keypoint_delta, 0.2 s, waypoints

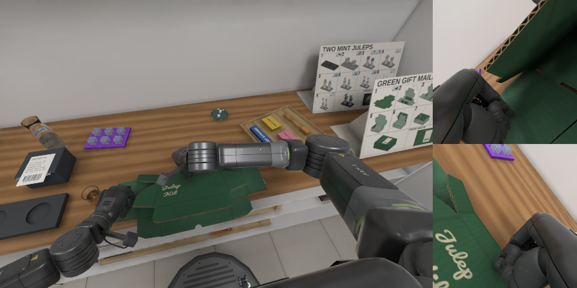R -107 538 323, -1 100 0, -61 -1 79, 0, tips 21 44 81, 20 33 115, 6 44 74, -10 40 66, -22 39 60. L -274 572 241, 1 92 39, -2 39 -92, 0, tips 21 -44 80, 17 -50 125, 6 -44 75, -10 -40 66, -22 -39 60. Base. Head -12 48. Camera 1384, 0 77 64, 100 -1 0

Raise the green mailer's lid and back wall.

R500514497500500500500500500t500500500i495524511m500500500r500500500l500500500 L500509502500502496499502496t500501501i499494501m500500500r500500500l500500500 B500500500
